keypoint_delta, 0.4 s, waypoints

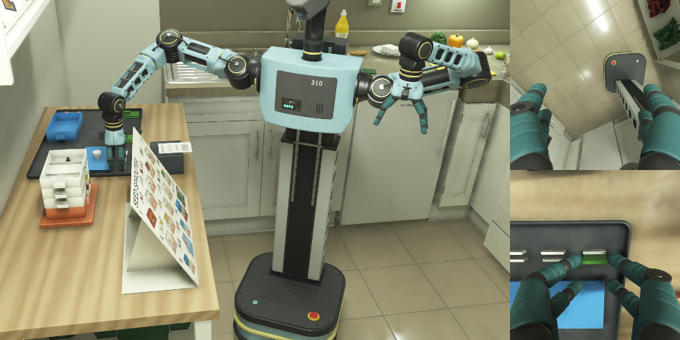R -441 894 1613, 0 100 0, 14 0 -99, 30, tips 19 -23 131, 19 23 131, -19 23 131, -19 -23 131. L 444 602 1381, 0 100 0, -93 0 36, 112, tips 19 66 131, 19 -66 131, -19 -66 131, -19 66 131. Base. Camera 927, 2 49 87, 100 -4 0

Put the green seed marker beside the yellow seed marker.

R499500500504500482498500519t500507498i500489498m500490497r500510497 L500500500 B500500500
